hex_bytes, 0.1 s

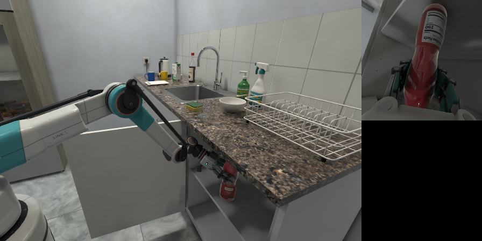R 252 579 685, 81 43 -40, 44 0 90, 62. Camera 1259, 0 39 92, 100 0 0

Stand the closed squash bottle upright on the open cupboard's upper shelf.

81A80180C800800800907
